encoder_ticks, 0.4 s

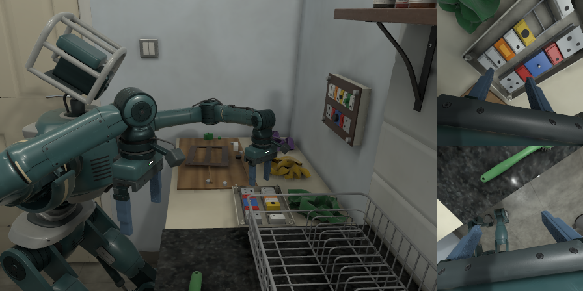R joints 130 61 -98 104 -63 111 -133, 382 -298 249, 0 0 -100, 0 -100 0, 110. L joints 93 41 -83 83 91 -99 10, 528 230 91, 0 0 -100, -55 -84 0, 58. Torso joints 259. Base. Camera 684 -830 617, -25 90 -36, 96 28 2
3529,2738,933,3235,1327,3311,538,110,3111,2511,1099,2996,3087,919,2157,58,259,0,0,2048

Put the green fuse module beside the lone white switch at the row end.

3528,2740,932,3237,1326,3309,538,110,3112,2767,1102,3177,3108,909,2477,58,260,0,0,2048
